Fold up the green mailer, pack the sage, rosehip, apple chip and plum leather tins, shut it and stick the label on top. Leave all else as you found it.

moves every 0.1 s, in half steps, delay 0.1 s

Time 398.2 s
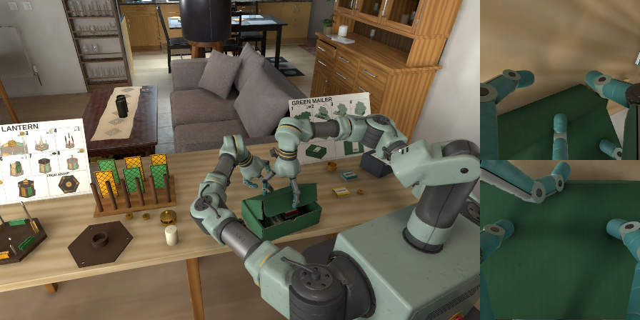C534 R545673455501600497600499492114t500435647i558532647m444532647e614615462 L530684485551583524544452576068t500542647i536479647m463479647e486648402

R502502496t500505500i490496501m507496500
Rt500502500i493498500m502499499
Ri495499500m500500499
R506510491507502502500t500500499i496500500m499501499
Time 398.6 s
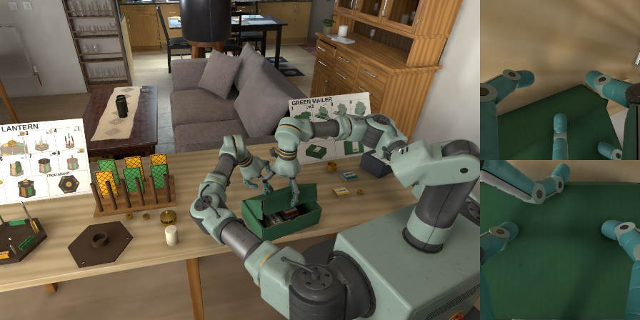C534 R544672455501600497600499492105t500438647i554529647m449529648e614615462 L530684485551583524544452576068t500542647i536479647m463479647e486648402

R510522480525502511500t500501500
R516530471531500515500t500500499
R517530465513500508500t500498500i499502500m499500500
R515528469489500495500t500494500i503505500m495502500
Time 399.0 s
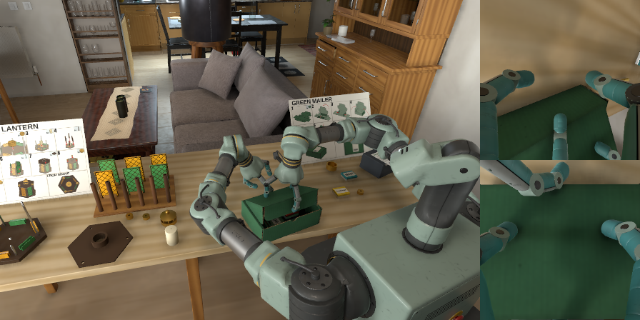C534 R545676453495599511599506492109t500438646i555528647m446531647e616616463 L530684485551583524544452576068t500542647i536479647m463479647e486648402

R512530479467502485500t500493500i505506500m495503500
R508530487463500483500t500494500i504507500m496503500
R507522492i502506500
R505512494486500495500t500498500i500506500
